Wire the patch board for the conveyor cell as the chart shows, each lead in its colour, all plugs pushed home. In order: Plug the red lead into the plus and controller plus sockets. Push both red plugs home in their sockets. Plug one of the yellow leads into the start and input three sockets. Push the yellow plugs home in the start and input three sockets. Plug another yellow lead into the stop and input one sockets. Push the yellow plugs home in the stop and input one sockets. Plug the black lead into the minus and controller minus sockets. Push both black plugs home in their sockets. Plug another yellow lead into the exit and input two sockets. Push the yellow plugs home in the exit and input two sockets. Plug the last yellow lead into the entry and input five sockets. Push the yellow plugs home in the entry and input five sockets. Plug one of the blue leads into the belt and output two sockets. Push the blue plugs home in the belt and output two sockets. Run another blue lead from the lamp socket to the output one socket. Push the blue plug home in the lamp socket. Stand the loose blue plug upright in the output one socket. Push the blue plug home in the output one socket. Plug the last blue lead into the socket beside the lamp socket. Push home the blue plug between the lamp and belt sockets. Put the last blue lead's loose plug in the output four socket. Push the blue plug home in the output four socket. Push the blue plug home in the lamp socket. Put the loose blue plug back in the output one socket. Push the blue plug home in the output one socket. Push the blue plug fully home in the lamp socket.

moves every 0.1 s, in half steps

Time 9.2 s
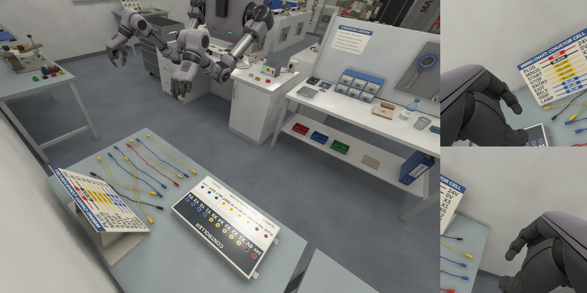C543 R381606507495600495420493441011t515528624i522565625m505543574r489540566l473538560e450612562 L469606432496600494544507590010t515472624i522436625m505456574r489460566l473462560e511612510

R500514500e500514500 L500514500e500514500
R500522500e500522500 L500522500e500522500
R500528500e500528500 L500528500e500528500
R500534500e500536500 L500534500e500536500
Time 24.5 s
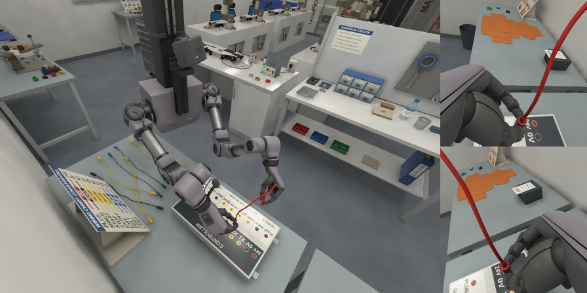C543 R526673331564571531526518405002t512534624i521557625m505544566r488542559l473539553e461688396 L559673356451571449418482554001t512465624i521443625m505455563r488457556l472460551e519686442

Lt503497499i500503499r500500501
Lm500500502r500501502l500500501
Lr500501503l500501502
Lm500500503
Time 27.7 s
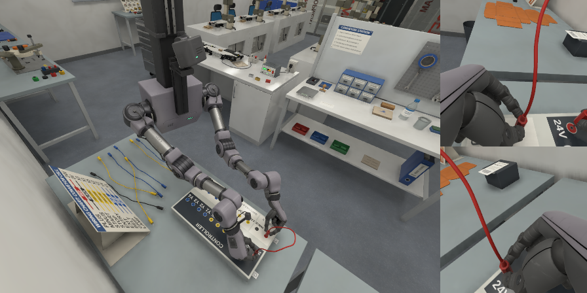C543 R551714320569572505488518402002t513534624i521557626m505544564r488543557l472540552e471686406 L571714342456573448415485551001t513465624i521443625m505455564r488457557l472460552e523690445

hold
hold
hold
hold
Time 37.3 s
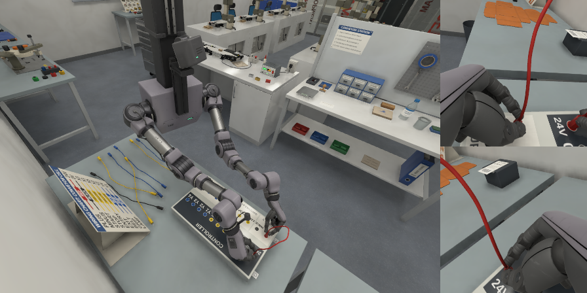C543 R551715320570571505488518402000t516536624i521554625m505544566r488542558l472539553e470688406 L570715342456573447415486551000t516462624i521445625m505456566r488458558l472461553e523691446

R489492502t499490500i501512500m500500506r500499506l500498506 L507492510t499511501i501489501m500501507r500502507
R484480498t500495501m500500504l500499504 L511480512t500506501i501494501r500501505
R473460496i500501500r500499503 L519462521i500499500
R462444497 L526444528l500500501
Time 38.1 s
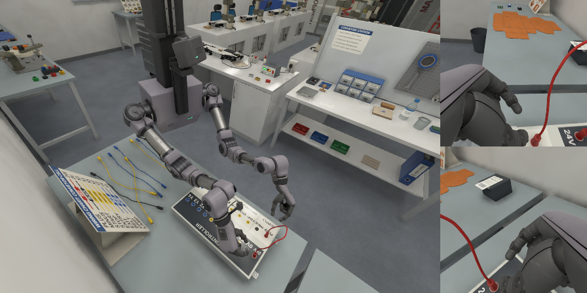C543 R540698320566575505488516402012t515528625i522565625m505544574r489540566l473538559e469688405 L578697352460577450414487550011t515472625i522435625m505457574r489460566l473462560e527688446

R474432498488490537500 L510432522527500475500
R476432499487488538500 L509434525528500474500
R474436501488488537500 L509436525528500474500
R472440502488490537500 L511440527528500474500
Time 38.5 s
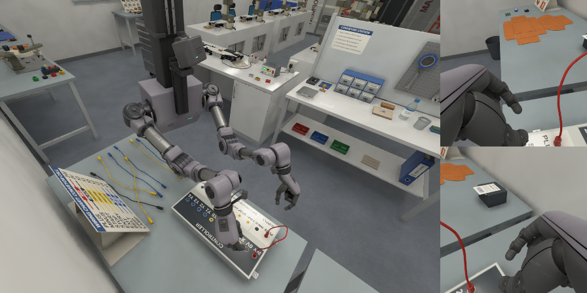C543 R533683320542591502494504400012t515528625i522565625m505544574r489540566l473538559e473678402 L581682358477592467412495548011t515472625i522435625m505457574r489460566l473462560e527679441

R468442502488490537500 L509442532528500474500
R465444502488488537500 L512444535528500474500
R461446502490488538500 L515448540528500474500
R458450502490490538500 L516450542528500474500
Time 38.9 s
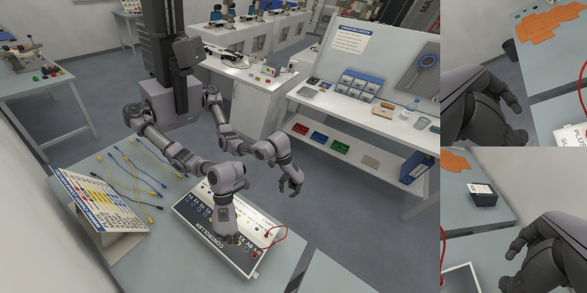C543 R524671320517599496502495400012t515528625i522565625m505544574r489540566l473538559e475670400 L584671366495599486412502547011t515472625i522435625m505457574r489460566l473462560e526671438

R452458501488490537500 L518458548527500475500
R446464502488488537500 L520464554527500475500
R437472503488488537500 L526472560528500474500
R432478502489490534500 L528478563528498474500
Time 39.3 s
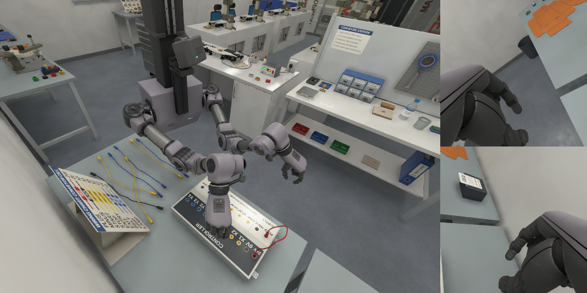C543 R512663320492599488512489401012t515528625i522565625m505544574r489540566l473538559e475668400 L589663378513599505413509548011t515472625i522435625m505457574r489460566l473462560e526669437

R438488501491492530500 L528488556523498477500
R452494501494494523500 L521496546518500483500
R474500501497496514500 L513500527
R490500499
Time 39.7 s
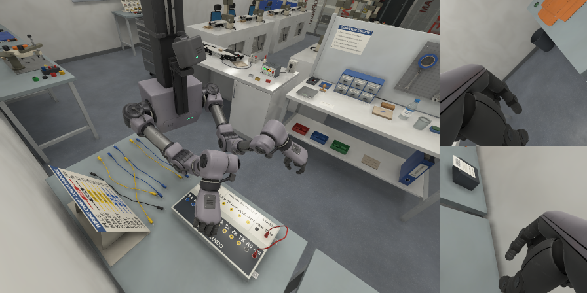C543 R502661320477596482519487403012t515528625i522565625m505544574r489540566l473538559e474672400 L594661388525595517414513549011t515472625i522435625m505457574r489460566l473462560e526672438

hold
hold
hold
B495503495
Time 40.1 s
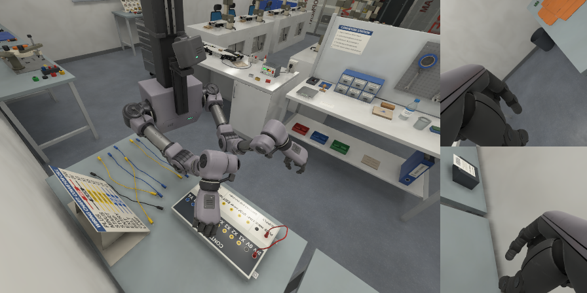C543 R501661320476595482519487403012t515528625i522565625m505544574r489540566l473538559e474672400 L594661388524595517414513549011t515472625i522435625m505457574r489460566l473462560e526672438

B488509485
B479516474
L499504506502500499500 B470522464
B462529455
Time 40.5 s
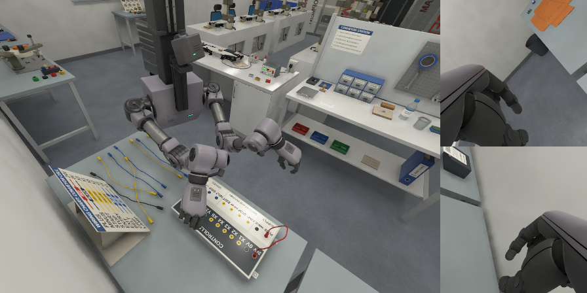C543 R488661327475596484511487401012t515528625i522565625m505544574r489540566l473538559e468672408 L586661388526595515418513556011t515472625i522435625m505457574r489460566l473462560e523672443

B455534446
B451539440
B448541437
B446543433
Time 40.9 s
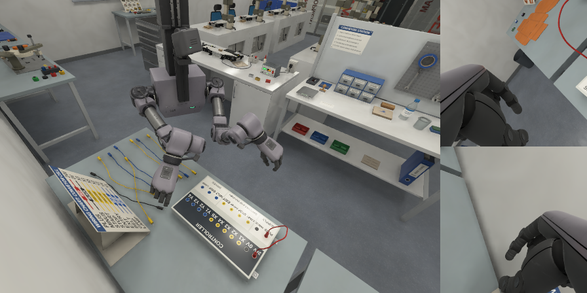C543 R461661349473596489494487401012t515528625i522565625m505544574r489540566l473538559e456672431 L568661392529595511429513569011t515472625i522435625m505457574r489460566l473462560e515672456

B446544433
B445544432
B448542436
B450540438
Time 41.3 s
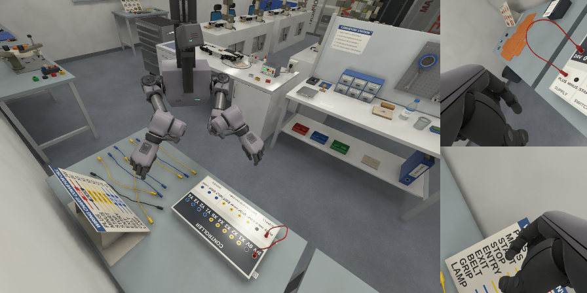C543 R436661378471596494475487404012t515528625i522565625m505544574r489540566l473538559e446672459 L549661399530595505444513582011t515472625i522435625m505457574r489460566l473462560e509672472

B456535445
L501498497 B461530452
B468524461
B476518471
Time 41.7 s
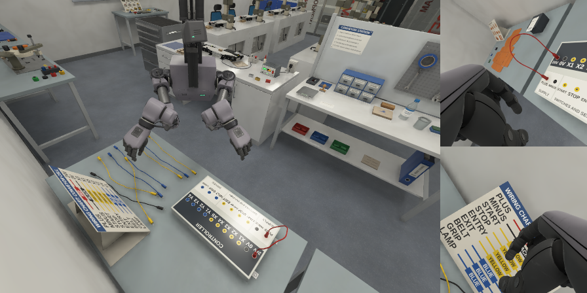C543 R422662400471596498462487408012t515528625i522565625m505544574r489540566l473538559e443672480 L537661406531595501455513588011t515472625i522435625m505457574r489460566l473462560e507672485

B485511482
B494505491
B499501491
B501499482
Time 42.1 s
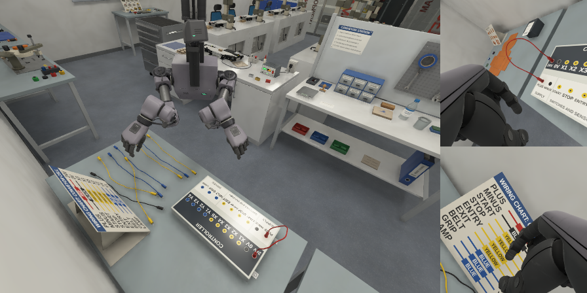C543 R418661404470596499459487410012t515528625i522565625m505544574r489540566l473538559e442672486 L533661406530595500458514590011t515472625i522435625m505457574r489460566l473462560e506672487

B500499467
B499500452
B499500441
B500500432
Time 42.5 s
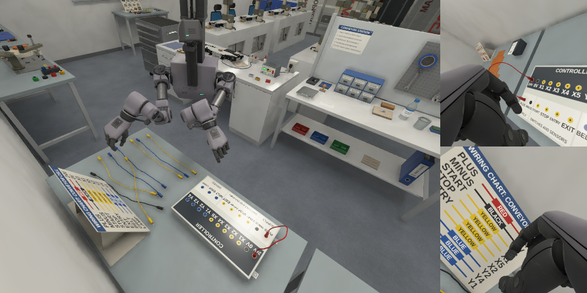C543 R394661414471596503447487416012t515528625i522565625m505544574r489540566l473538559e431672490 L508661400530595496471513595011t515472625i522435625m505457574r489460566l473462560e495672484

B500500426
B500501421
B500500421
B500500422
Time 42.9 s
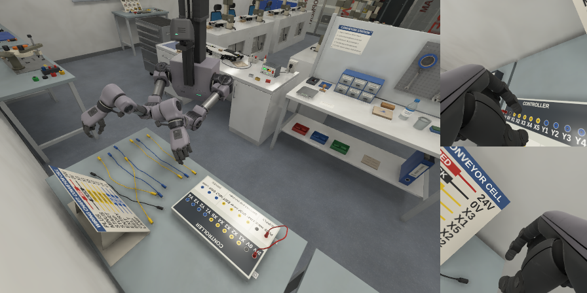C543 R360661435472596510430487430012t515528625i522565625m505544574r489540566l473538559e414672501 L468661396529595489493513599011t515472625i522435625m505457574r489460566l473462560e475672481

B500500427
B500500437
B500500447
B500500459
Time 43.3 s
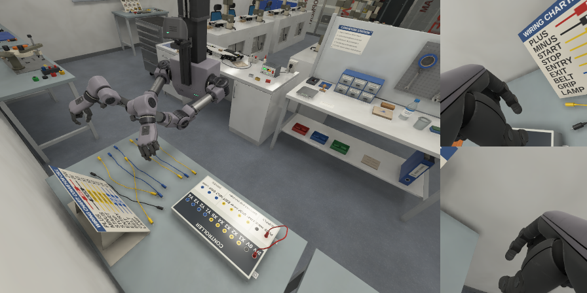C543 R337661457474596514419487444012t515528625i522565625m505544574r489540566l473538559e400672513 L437661399526595484510513599011t515472625i522435625m505457574r489460566l473462560e457672482

B500500472
B500500486
hold
hold
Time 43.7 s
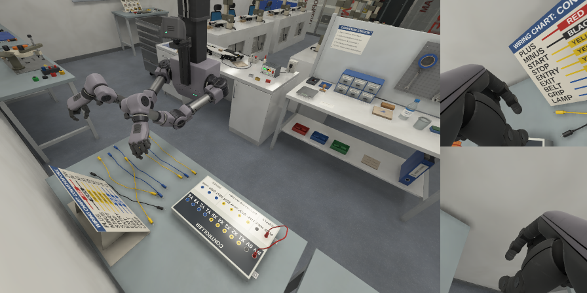C543 R333661462475596516416487447012t515528625i522565625m505544574r489540566l473538559e397672517 L430661401526595483514513598011t515472625i522435625m505457574r489460566l473462560e452672483

hold
hold
R501522497506498506500 L499522498497500492500
R501550494511496512500 L498548497494502484500
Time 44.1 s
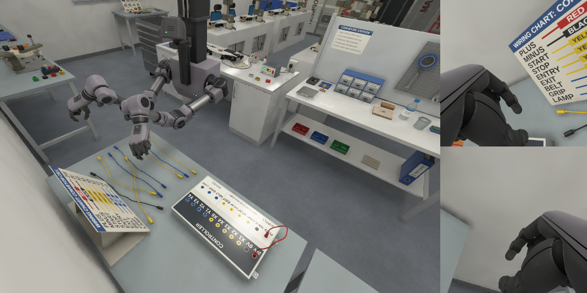C543 R333664461472594518417486446012t515528625i522565625m505544574r489540566l473538559e398672517 L430664400529594482514514598011t515472625i522435625m505457574r489460566l473462560e452673483

R502582492518494519500 L494582494491504475500
R503596491521492524500 L491598494487504470500
R504608488522492526500 L489608495487502470500
R504612485521492524500 L489612495487502470500
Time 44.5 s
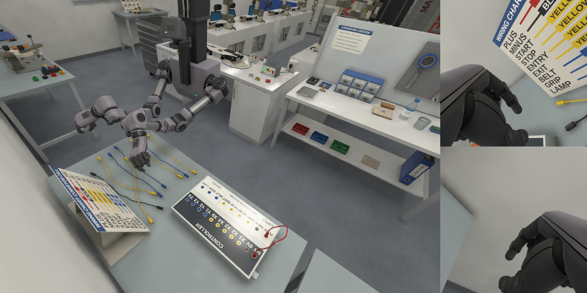C543 R333684459456585529423481439012t515528625i522565625m505544574r489540566l473538559e405685520 L429683399546585474520519596011t515472625i522435625m505457574r489460566l473462560e452684490

R504612488519494521500 L491612494489502473500
R504608488515494519500 L489610495492504477500
R504612488513494516500 L491610497492504481500
R503608491511496512500 L493608497494502487500
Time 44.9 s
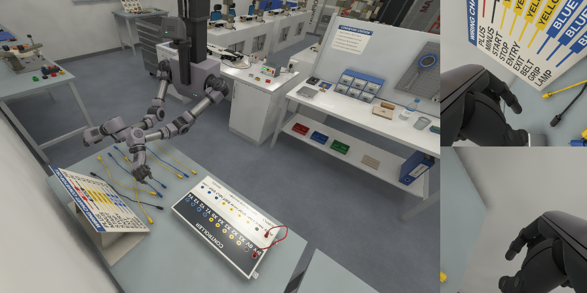C543 R333706457445575536428479434012t515528625i522565625m505544574r489540566l473538559e409694525 L428706398558575468525521595011t515472625i522435625m505457574r489460566l473462560e454693495

R502610496507498507500 L496610498496500491500
R501602497502498503500 L497602499
R500590500 L500590500
R500572500 L500572500
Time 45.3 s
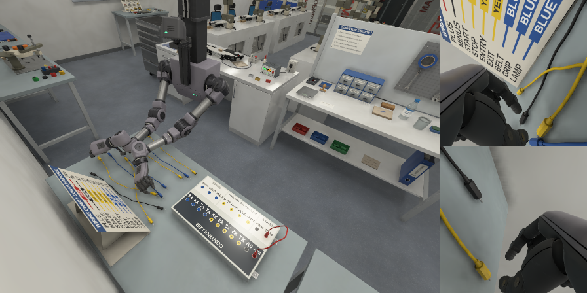C543 R333726457443573538429479433012t515528625i522565625m505544574r489540566l473538559e409699529 L428726398561573468525521594011t515472625i522435625m505457574r489460566l473462560e458698496

R500552500 L499552498
R499536498 L499536498
R499524498 L500524500
R500514500 L500516500
